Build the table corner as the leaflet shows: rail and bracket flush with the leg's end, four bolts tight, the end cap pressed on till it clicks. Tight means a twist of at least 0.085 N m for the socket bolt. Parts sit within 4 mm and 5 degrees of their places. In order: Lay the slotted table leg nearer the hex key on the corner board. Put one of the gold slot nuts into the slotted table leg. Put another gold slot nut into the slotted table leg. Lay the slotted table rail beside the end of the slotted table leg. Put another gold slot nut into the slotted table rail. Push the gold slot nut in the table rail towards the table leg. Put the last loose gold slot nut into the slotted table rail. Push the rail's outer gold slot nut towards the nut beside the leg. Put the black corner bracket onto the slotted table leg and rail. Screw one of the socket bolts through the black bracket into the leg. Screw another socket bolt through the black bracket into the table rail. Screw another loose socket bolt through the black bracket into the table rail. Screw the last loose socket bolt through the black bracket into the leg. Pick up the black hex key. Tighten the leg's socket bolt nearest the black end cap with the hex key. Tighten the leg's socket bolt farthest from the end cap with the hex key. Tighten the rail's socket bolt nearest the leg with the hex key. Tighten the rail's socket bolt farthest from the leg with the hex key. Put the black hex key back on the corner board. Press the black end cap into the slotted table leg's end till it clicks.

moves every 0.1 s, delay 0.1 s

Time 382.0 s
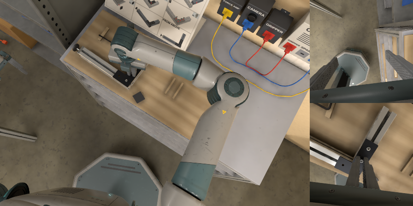C576 R479739338500600500589500454009e554680300 L378709313500600500556500583128e303673290

R501500499500572500500e500500500
R501500499500572500500
R501499499500572500500
R501499499500572500500
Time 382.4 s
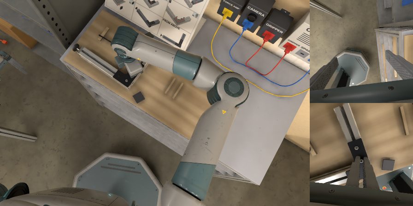C576 R479740338500600499524499403009e554680300 L378709314500600500556500583128e303673290

R501499499501572500500
R501499499501572500500
R501499498501572500500
R501499498500572500500e500501500
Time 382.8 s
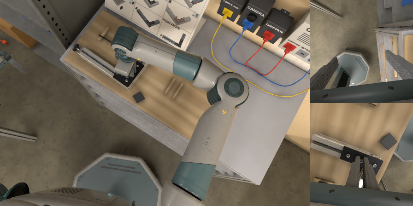C576 R479739338500600500443500418009e554680300 L378709314500600500556500583128e303673290

R501499498500572500500
R501499499500572500500
R501499499500572500500
R501500499500572500500
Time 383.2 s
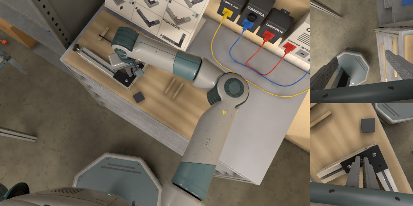C576 R479739338500600500401500489009e554681300 L378709314500600500556500583128e303673290

R501500498500572500500e498501501
R501500498500571500500
R501499499500571500500
R501499499500572500500
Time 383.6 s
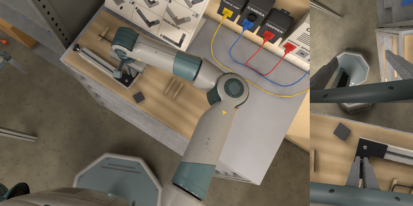C576 R479740338500600500425500567009e554681300 L378709313500600500556500583128e303673290

R501499499500572500500
R500499499500572500500
R500499499500559500500e498500501
R500499499500537500500
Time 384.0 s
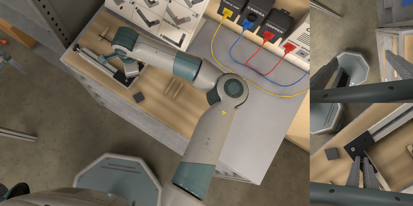C576 R479740338500600500498500600009e554682300 L378709313500600500556500583128e303673290

hold
hold
hold
hold
R501499499500500500514
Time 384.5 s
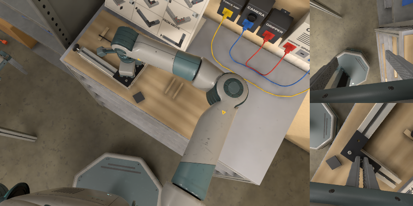C576 R479740338500600500512500599009e554681300 L378709313500600500556500583128e303673290

R501499499500500500507
hold
hold
hold
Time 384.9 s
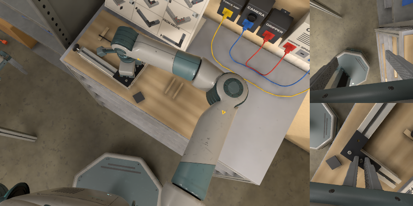C576 R479740338500600500512500599016e554681300 L378709313500600500556500583128e303673290

hold
R501499499501487500500
R501499499500465500500
R501499499500444500500
R500499499500432500500
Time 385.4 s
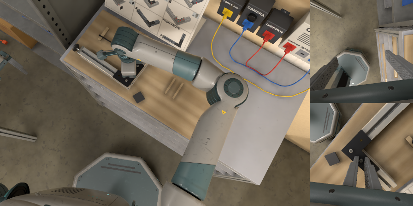C576 R479740338501600500480500598016e554681300 L378709313500600500556500583128e303673290

R500500499500429501500
R500499499500428501500
R501499499500428500500
R501499499501428500500
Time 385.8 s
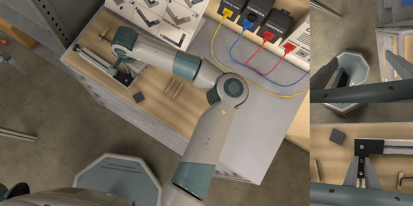C576 R479740338500600500414500550016e554681300 L378709314500600500556500583128e303673290

R501499498501428500500
R501499498500428500500
R501499499500428500500
R501499499500428500500
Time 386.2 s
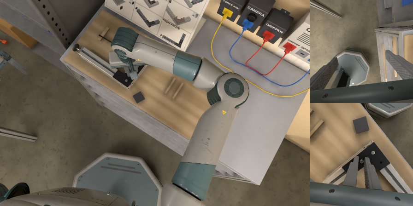C576 R479740338500600500405500468016e554681300 L378709313500600500556500583128e303673290

R500499499500428500500
R501499499500428500500
R501499499500428500500
R501499499500429500500
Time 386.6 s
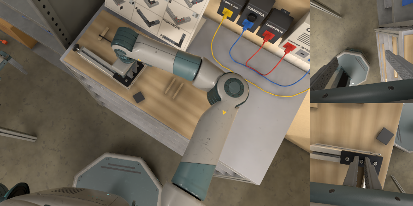C576 R479740338500600500462500408016e554680300 L378709313500600500556500583128e303673290

R501499499499429500500
R500499499499428500500
R500499499500428500500
R501499499500428501500
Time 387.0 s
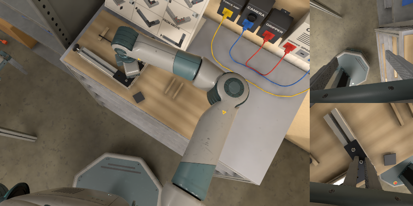C576 R479740338500600500544500410016e554680300 L378709314500600500556500583128e303673290

R501499499500428500500
R501499499500428500500
R501499499500428500500
R501499499500428500500
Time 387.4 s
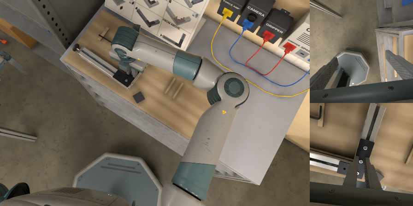C576 R479740338500600500596500474016e554680300 L378709313500600500556500583128e303673290

R501499499500428500500
R501499498500428500500
R501499498500428500500
R501499499500435500484
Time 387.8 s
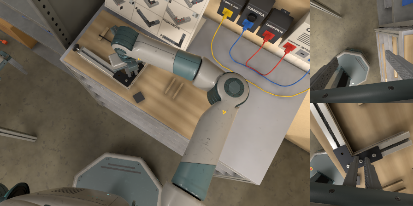C576 R479740338500600500583500555016e554680300 L378709313500600500556500583128e303673290

R501499499500457500500
R500499499500479500500
hold
R500499499501506500500
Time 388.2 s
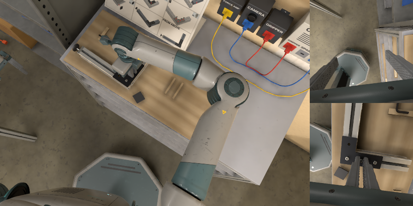C576 R479739338500600499557500582009e554680300 L378709314500600500556500583128e303673290

R501499499501528500500e500499500
R501499499500550500500
R501500499500565501500
R500500499500570501500
